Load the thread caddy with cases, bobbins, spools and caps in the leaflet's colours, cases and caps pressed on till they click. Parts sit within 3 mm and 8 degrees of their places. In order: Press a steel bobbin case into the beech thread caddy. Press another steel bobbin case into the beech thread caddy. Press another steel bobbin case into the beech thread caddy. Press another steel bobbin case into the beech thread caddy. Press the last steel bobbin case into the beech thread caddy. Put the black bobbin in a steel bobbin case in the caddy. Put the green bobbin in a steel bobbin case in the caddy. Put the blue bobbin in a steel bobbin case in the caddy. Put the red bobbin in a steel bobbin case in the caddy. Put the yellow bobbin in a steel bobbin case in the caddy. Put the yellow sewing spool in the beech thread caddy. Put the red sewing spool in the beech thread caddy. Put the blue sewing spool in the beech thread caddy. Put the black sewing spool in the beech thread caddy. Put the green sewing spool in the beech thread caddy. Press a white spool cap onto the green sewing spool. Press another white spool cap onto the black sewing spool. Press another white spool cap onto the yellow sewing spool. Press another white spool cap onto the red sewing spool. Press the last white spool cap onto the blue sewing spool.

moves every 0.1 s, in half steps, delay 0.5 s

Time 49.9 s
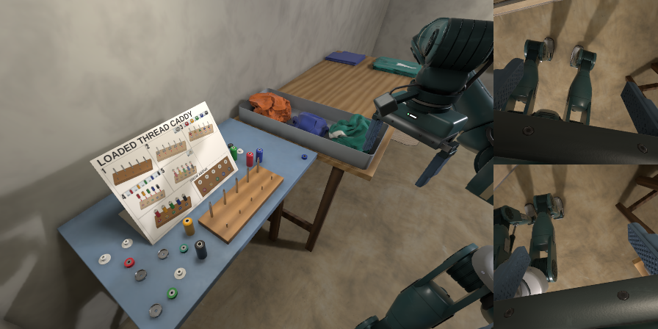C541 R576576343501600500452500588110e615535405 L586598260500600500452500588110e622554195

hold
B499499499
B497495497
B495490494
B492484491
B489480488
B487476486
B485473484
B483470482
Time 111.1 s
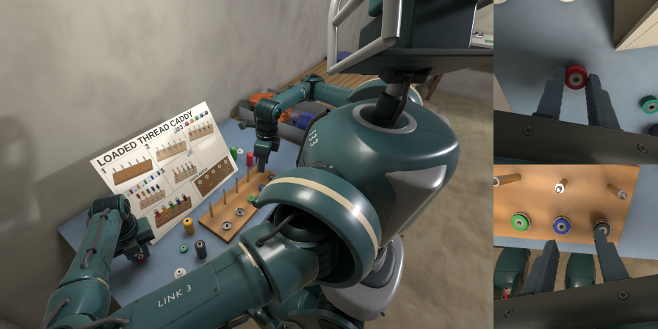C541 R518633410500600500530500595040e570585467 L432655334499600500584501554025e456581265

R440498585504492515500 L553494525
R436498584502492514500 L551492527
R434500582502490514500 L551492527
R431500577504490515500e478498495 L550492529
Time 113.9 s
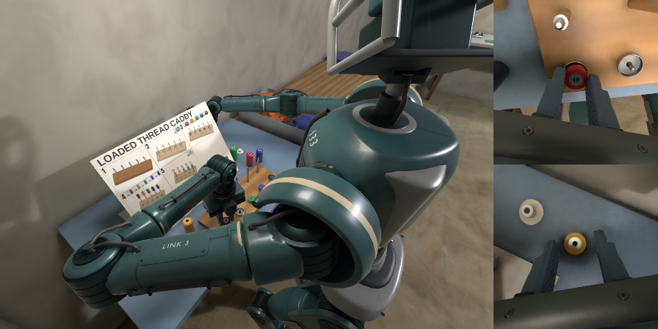C541 R448659466457590500500500600040e545597450 L488651359500600500584500554025e449588295

hold
L500504502
hold
hold
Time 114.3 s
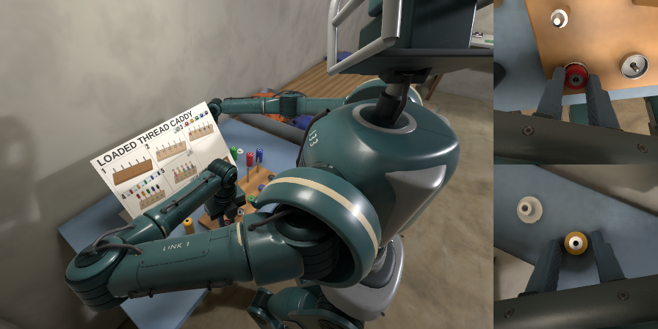C541 R449661465457590500500500600034e545598449 L489653359500600500584500554025e449589295

R500500502500500500484 L500500502500500500510
L500500502500500500507
L500500500
hold
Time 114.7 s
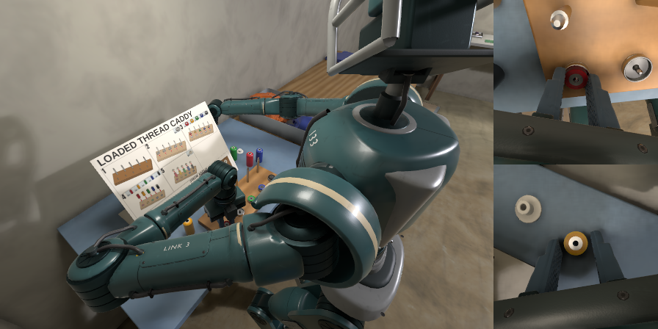C541 R449662465457590500500500600034e545599449 L488654359500600500584500554025e449590295

R502496500
R518472504500502500492 L500496500
R537446509500504500500e552476548 L500490500
R557430510500506500500e569468558 L498484500
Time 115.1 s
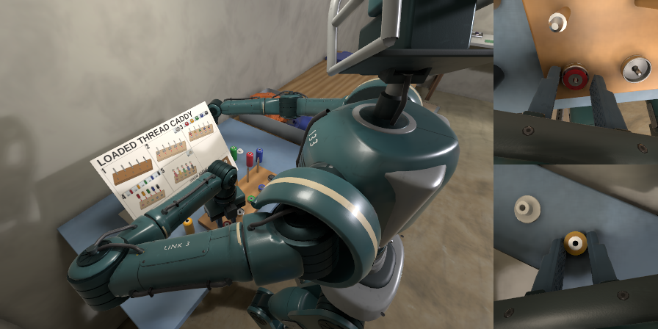C541 R449662466457590500500500600025e545598449 L488654359500600500584500554032e449590296

R570426508500508500500e579468557 L494482499500500500512
R579426501500508500500 L488480498e497482494
R584434491498508498500 L484478498
R590444480498508498500 L480478499
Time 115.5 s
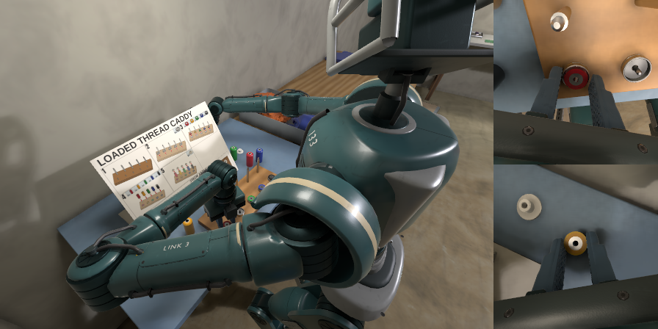C541 R452656467456590501502500600024e550596454 L488653359500600500584500554032e449590296

R593456468498508498500 L476478499
R591474452500508498500 L476478499
R586488435500508498500 L476480497
R572494419498508498500 L476480499
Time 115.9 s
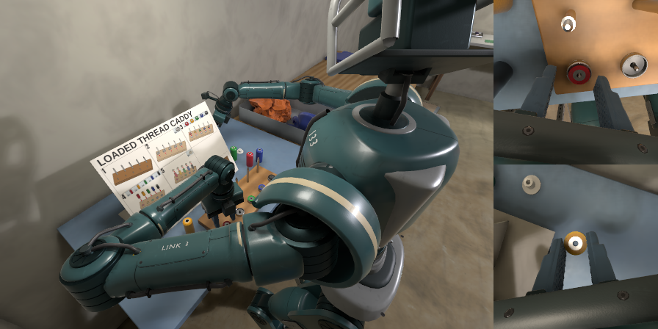C541 R467642467456590504507499600024e564591463 L487649359500600500584500554044e449587295

R557494409498508498500e524496503 L474482498
R542496401e498500500 L472484498
R533496395500504500500e478504497 L472486498
R523498392 L472490498
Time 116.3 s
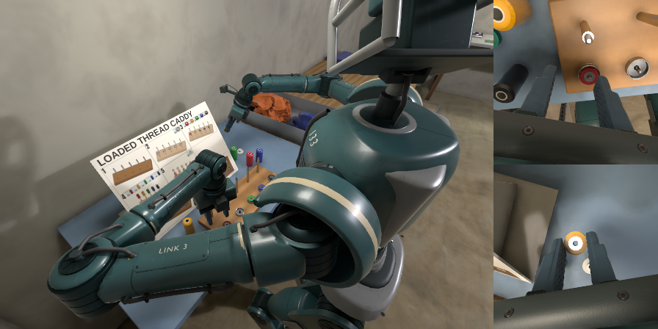C541 R486633459457590507514499599024e582587469 L482645359500600500584500554044e448584292

R513496393498500498500 L470494498
R507498390 L468496498
R503498389 L468500498
R501504391 L468504498
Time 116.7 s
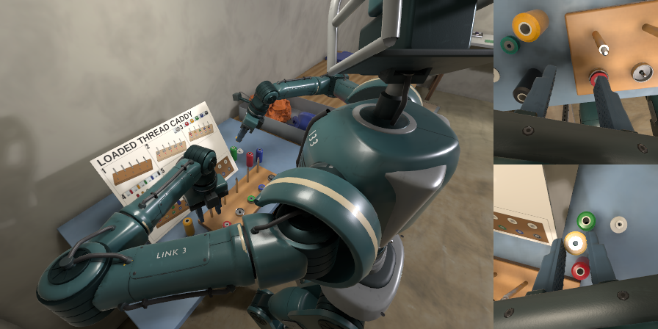C541 R498632439457590509519500598024e588587470 L476641358500600500584500554044e448581289

R499510393 L470508498
R496520395e405522444 L472510498
R494528396e408524433 L474512498
R491544404e425534431 L478512499
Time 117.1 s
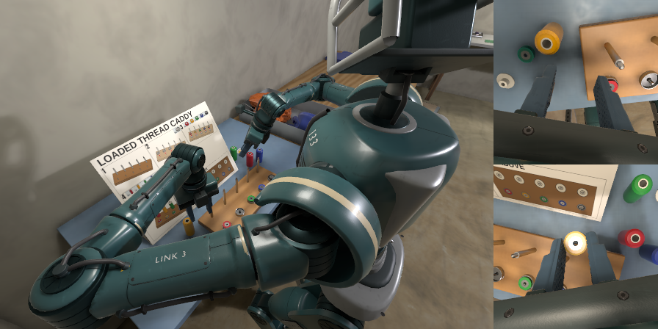C541 R500631415457590509520500598024e576589467 L469639358500600500584500554044e449580286

R488558412 L482512500
R487564432 L488510498
R488562454 L492508499
R493540477 L496506499
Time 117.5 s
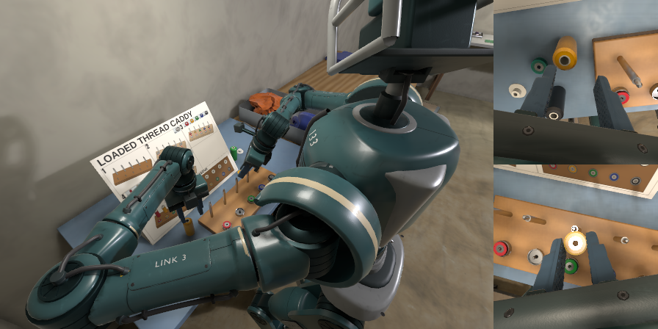C541 R500633392457590509520500598024e554594457 L463641357500600500584500554044e449580284

hold
hold
hold
hold
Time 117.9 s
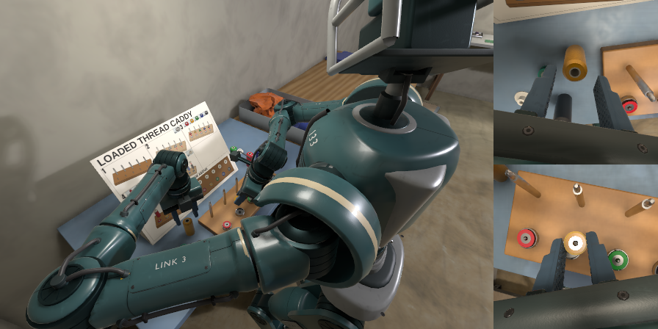C541 R497647373457590509520500598024e540605441 L459644357500600500584500554044e450581283

R508504497 L502506500
R517510494500502498500 L502514500
R513514496 L502518500
R504514499500500500500 L500518500
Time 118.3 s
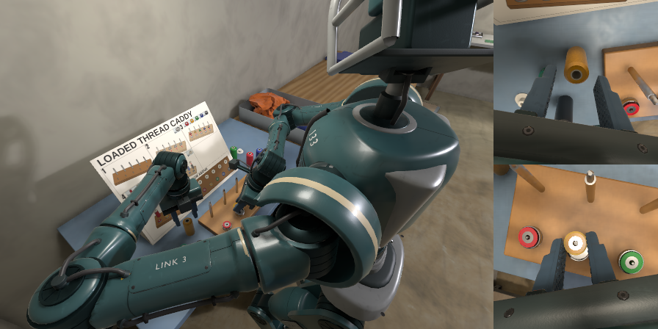C541 R497649372457590508519500598024e540606441 L459644357500600500584500554044e450581283

R500514500 L500516500
R500514500 L500514500500498500494
R500510500 L500514500
R500506502 L500512500
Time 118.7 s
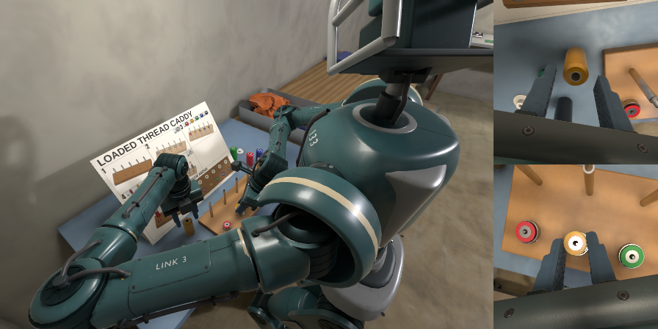C541 R499650372457590509520500598024e541607440 L459646357500600500584500554044e450582283

hold
R500502500 L500502500
hold
hold
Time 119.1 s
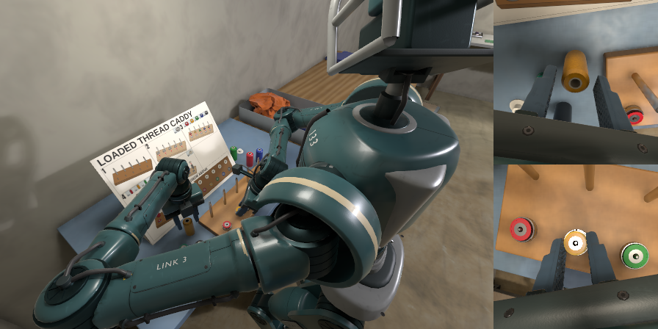C541 R499653372457590509520500598024e541608440 L459650357500600500584500555039e450584283

hold
hold
R500502500500500500510 L498500500500500500482
R500502500500500500507
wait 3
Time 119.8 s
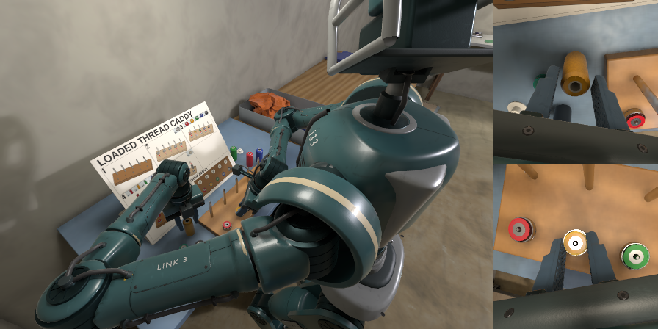C541 R499654372457590509520500598024e542608440 L459651357500600500584500555038e450584283

hold
R500484502500498498512e494486503 L500492500500500500490
R501458506499498494500e489472507 L502476502
R503438521499496492500 L501458508
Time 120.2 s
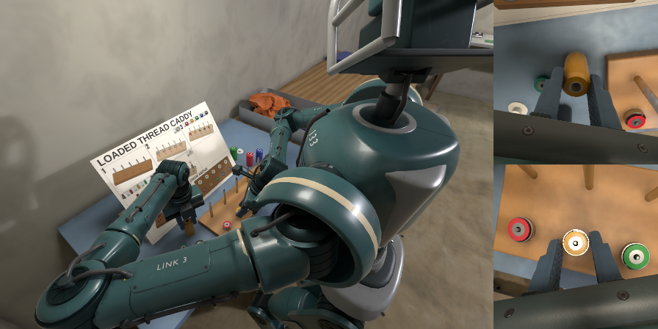C541 R499654372457590509520500598031e542608440 L459651357500600500584500555027e450584283

R508432545500494488500 L502446516e494474517
R511438570498492484500 L506442531500502500500
R513452583498492484500 L508450545
R512466590498494484500 L508460556
R511476596498494484500 L512466560
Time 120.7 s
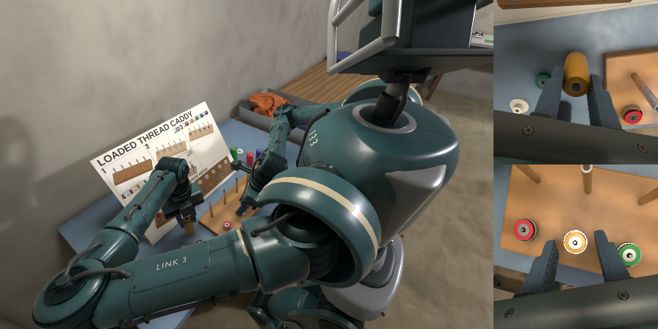C541 R499648373460591508519500598043e541606441 L459647357500600500584500555027e450583283

R513486599498492484500 L520472559
R512494601498492484500 L531472555
R511502598500494484500 L540472546
R511512596500494484500 L551472537
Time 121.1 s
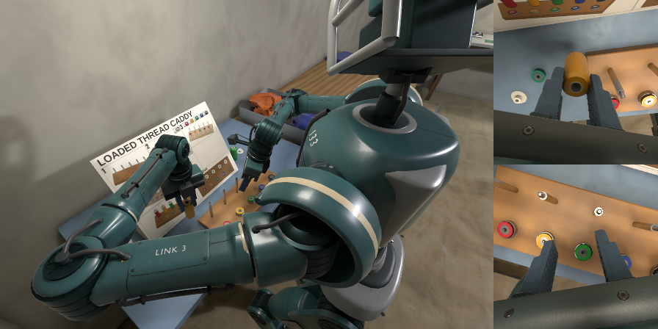C541 R502635391472596505513499599043e551595455 L460635367500600500584500554027e448578293

R513520597500494486500e558486522 L556476530e504482547
R513528597498492484500 L559476526
R511536582498492486500 L556484522
R508548558500494488500 L542494516
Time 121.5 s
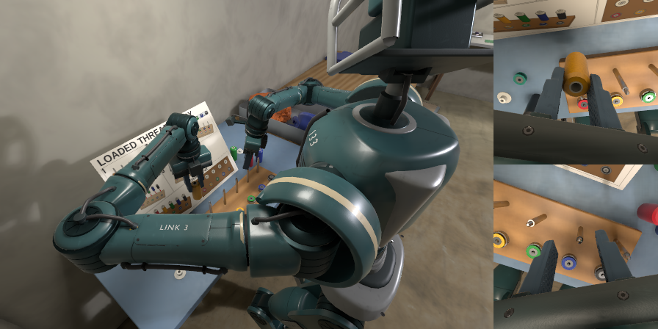C541 R505634413484599502507499600043e566591464 L467628379500600500584500554027e447576306

R504540533501496490500 L527500510
R502518512
hold
R500500500
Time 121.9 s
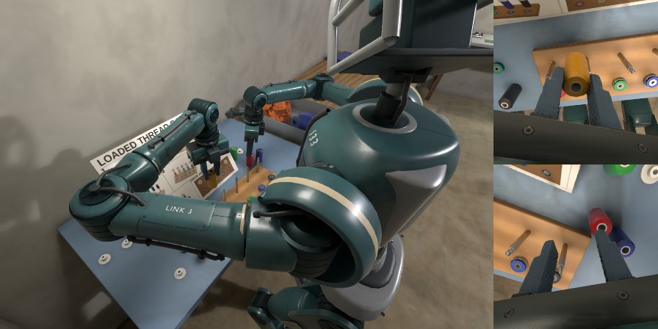C541 R507639431495600500502500600043e575589467 L478624384500600500584500554027e448573314

L500500500
R498504500 L505504493
R500512498 L513510478
R500520498 L515518476
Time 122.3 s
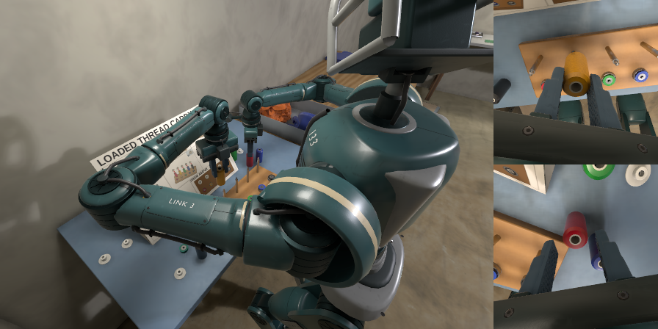C541 R508645437500600500500500600043e577591467 L483624386500600500584500554027e449573319

R500526500 L508522487
R498526500500500500494 L503522496
R500520500 L500518500
R500510500 L500510500
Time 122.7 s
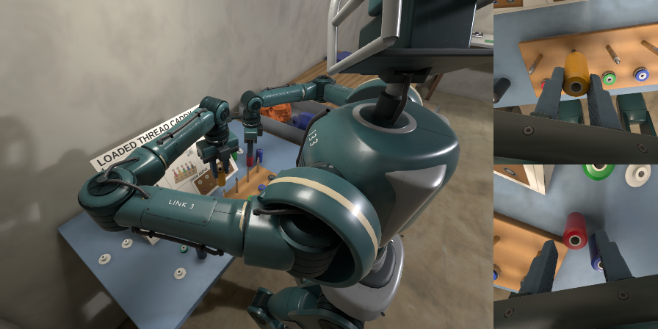C541 R508646437500600500500500600043e577591467 L484624385500600500584500554027e449573319

L500504500
hold
hold
R500500500
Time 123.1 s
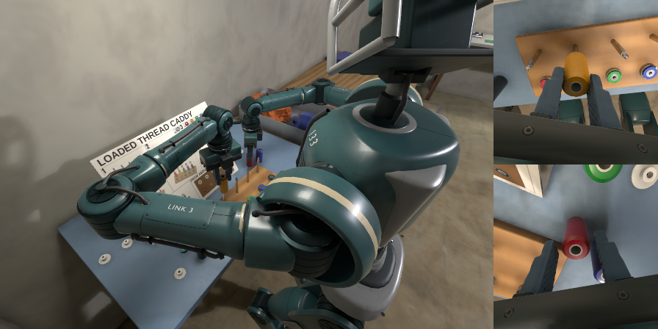C541 R508651437500600500500500600037e577593467 L485629382500600500584500554027e449576316

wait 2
L500528500
L500556500
L500568500
L500562502
L500542500
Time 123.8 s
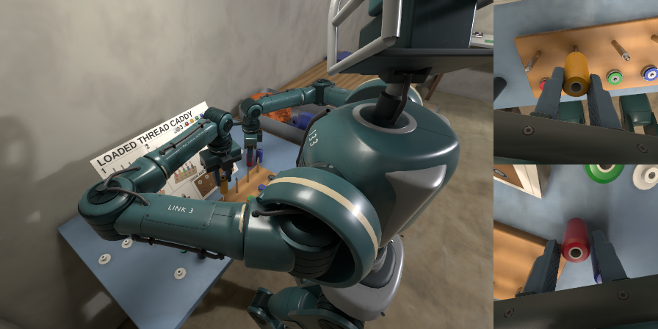C541 R508652437500600500500500600037e577594467 L485630382500600500584500554027e449576316

L500520500
hold
hold
R500500500500500500482 L500500500500500500510
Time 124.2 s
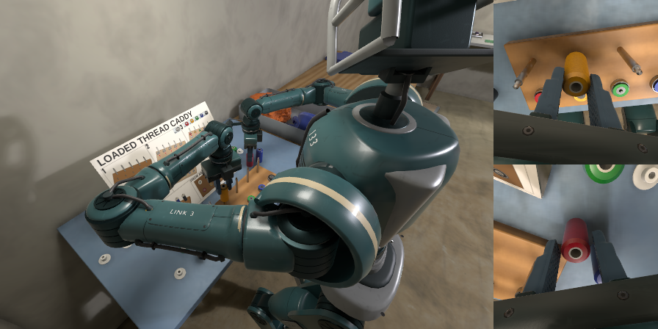C541 R508652437500600500500500600037e577594467 L485643382500600500584500554027e449583316

L500500500500500500508
hold
hold
R498496498 L500496500
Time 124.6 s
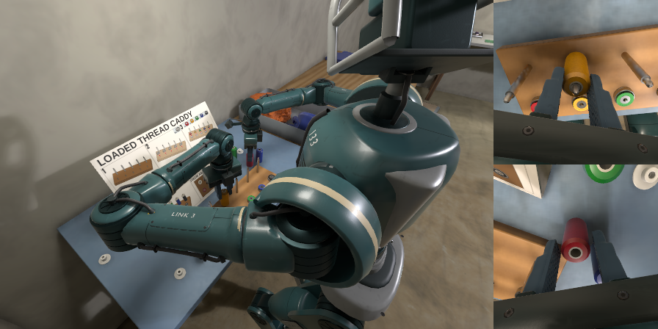C541 R508652437500600500500500600037e577594467 L485645382500600500584500554027e449585316

R494474487500502500500 L500476500
R486450472500504500490 L497452495500500500508e496470497
R473440450500506500500 L487446476e493464477
R463440430500506500500 L476450454500498500500
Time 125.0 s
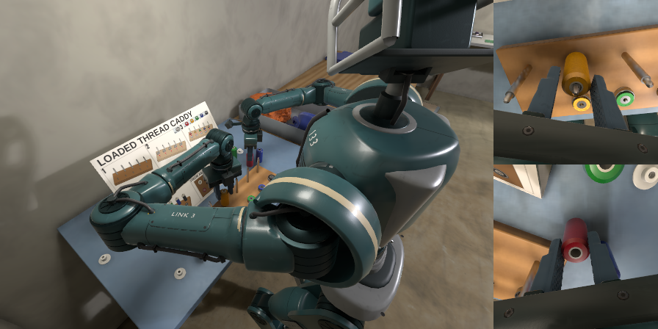C541 R508652437500600500500500600027e577594467 L485645382500600500584500554035e449585316

R459444420500506500500 L464466437
R457448417498508500500 L460482426500498500500
R455454415498508500500e418478463 L460492422500498500500
R455460413500506500500 L460496422500498500500
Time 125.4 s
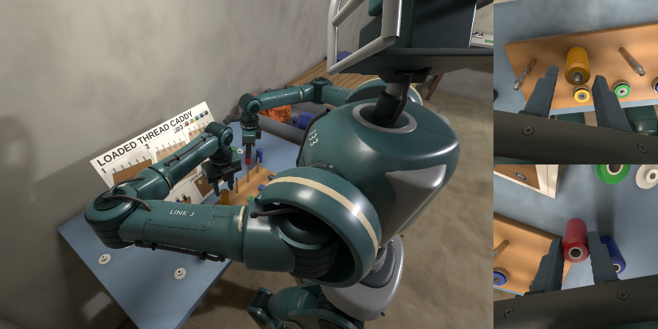C541 R506645433500600500502500600027e575592467 L485638381500600500584500554043e449582316

R454466411500506500500 L458498422
R452470409500508500500e423468443 L458500422498498500500
R450476406498508500500e424460435 L456502421
R450482408498506500500e433474430 L456502421500498500500
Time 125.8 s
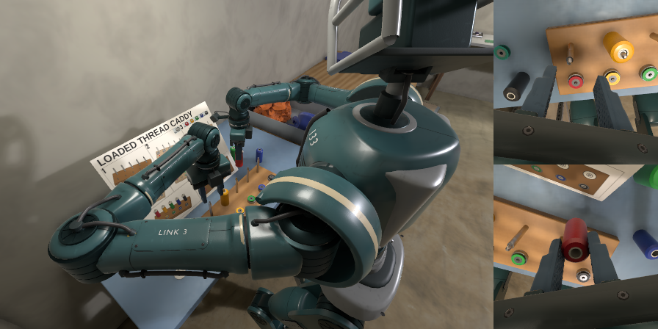C541 R496633415500600500508500600027e558589461 L477632367500600501583500555043e447577300

R450490406498506500500e438486423 L458502422500496500500
R452494409500508502500e444490420 L462504424
R457502419500506502500e454492425 L465508435
R467508435500504502500 L473510450
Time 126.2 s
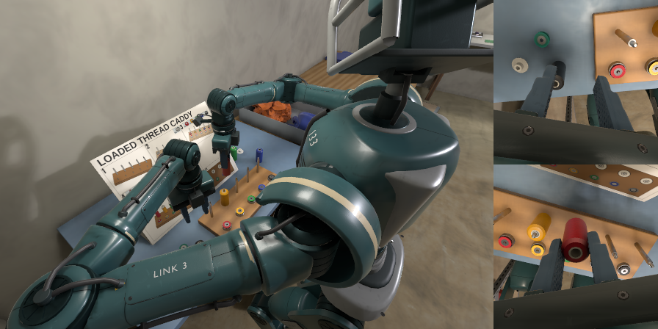C541 R484625393500600500514500599027e536581446 L467632347500600500582500557043e452576273

R481506465 L485506474
hold
L500500500
hold
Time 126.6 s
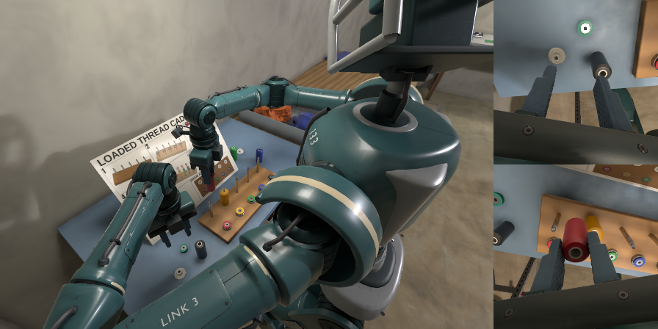C541 R474624374500600500519500598027e524578429 L458633331500600500581499558043e462575256

R502502500
R518508498
R530514500
R522520501500502498500
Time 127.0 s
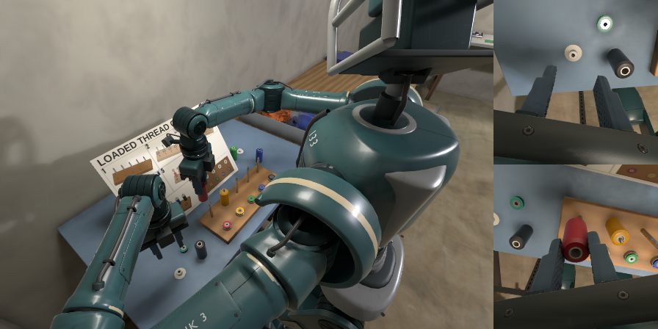C541 R471624369500600500520500598027e522578425 L456633328500600500582500558043e464575253

R508522499
R500520498
R500516500
hold
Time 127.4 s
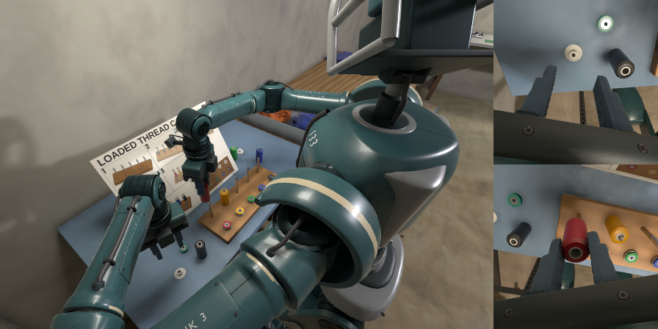C541 R474625369499600500519500598027e522579426 L456634327500600500581500558043e464575253

hold
hold
R500528502
R500556502
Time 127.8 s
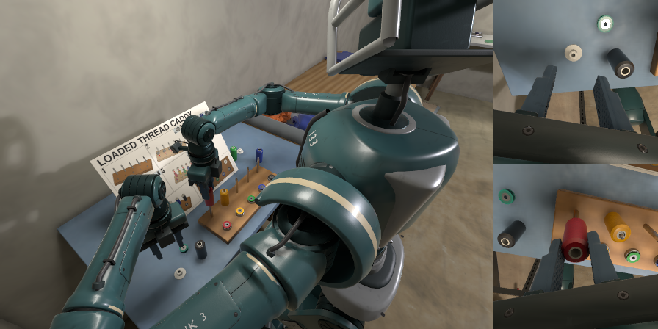C541 R476630369500600500520500598027e523582427 L456633327500600500581500558043e464575253

R498568502
R498564502
R500546502
R500522502500500502510
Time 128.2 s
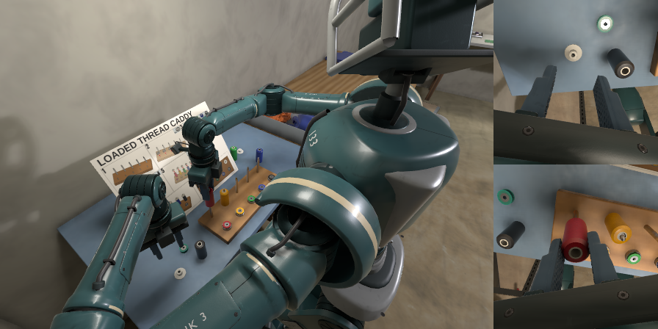C541 R476633369500600500520500598027e524583427 L456633327500600500581500558043e464575253

R499508504502500502508
hold
hold
R498500502500500500500
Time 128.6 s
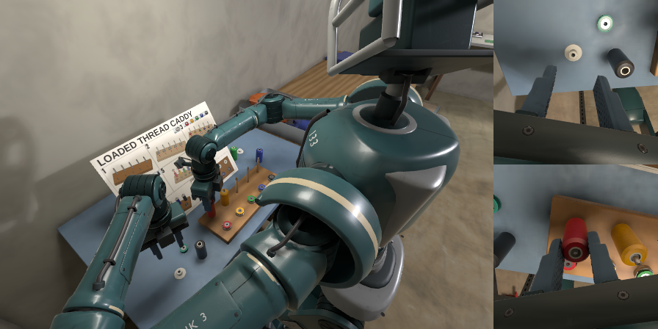C541 R476645369501600500520500598027e524589427 L456633327500600500581500558043e464575253

hold
hold
R500500500
R500494500
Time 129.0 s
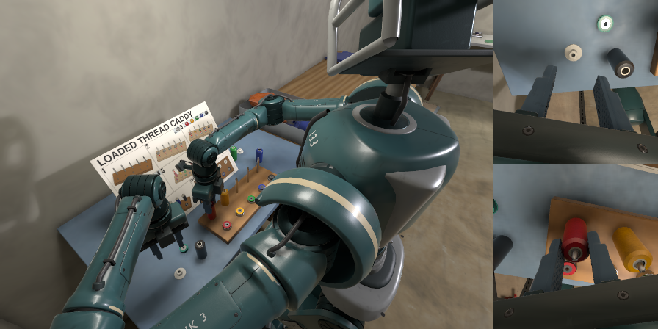C541 R476646369500600500520500598027e525591427 L456633327500600500581500558043e464575253

R500466500 L504500503
R503440506500500500508 L507500505
R513444538500502500500e513470536 L511500508
R520462573e532476563 L513504510
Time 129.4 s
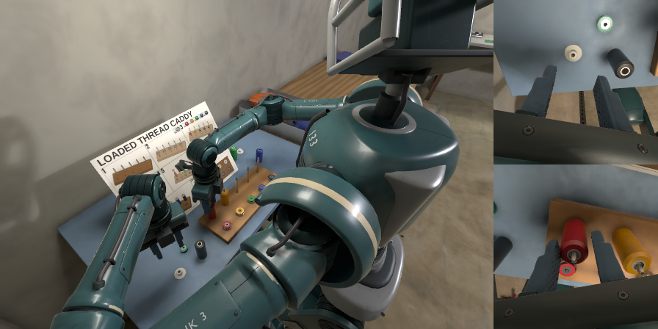C541 R476646369500600500520500598035e525591427 L456633328500600500581500558043e464575253

R525484594500504500500e546490575 L516508512
R528500601e554500574 L518512513500502500500
R530508601500504498500e561504571 L520512515
R533512599e564504565 L522514515500502500500
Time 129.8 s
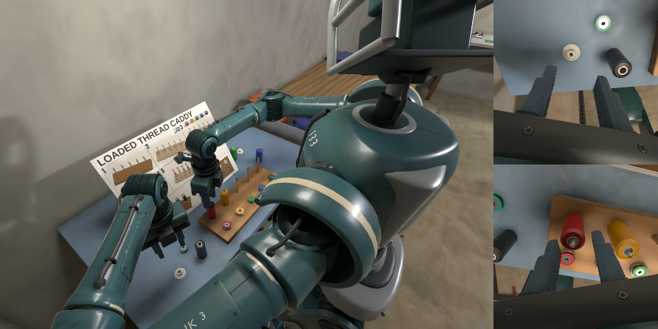C541 R476638371500600500520500598040e525588428 L457633328500600500582500558043e464575253

R539514598500504500500e572504564 L522514515
R545512597 L520514515500502500500
R552512594500504500500 L520514515
R556514591 L522516513500502500500
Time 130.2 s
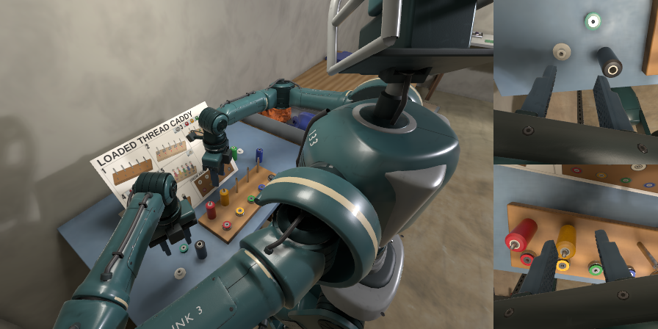C541 R483635394500600500523500597043e537585446 L461636331500600500582500557043e462576256

R563514583502504498500 L520516513500502500500
R568514580 L518514513500502500500
R570514576500504500500e597492531 L515514510500502500500
R571516572500504500500 L511514508
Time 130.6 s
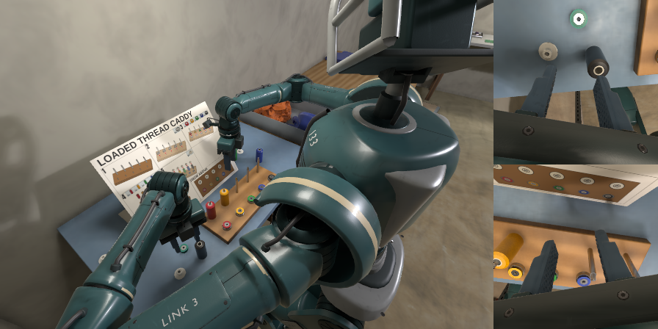C541 R491638413499600500525501597043e550586457 L465638334500600500583500556043e460577259

R562520563 L507510505
R550522549500502500500 L504508503
R526512528 L502506502
R509504509
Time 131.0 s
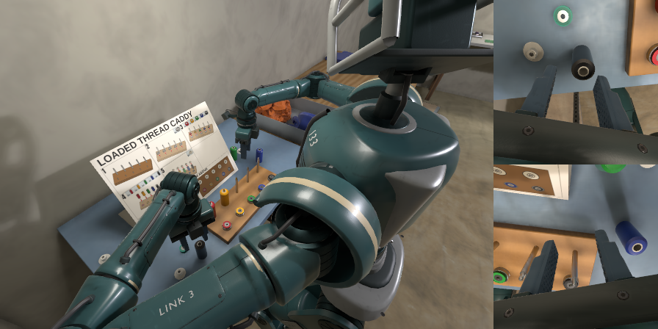C541 R508641433500600500528500596043e575586468 L470642337500600500584500555043e457579264

R500500500
hold
hold
R498508500
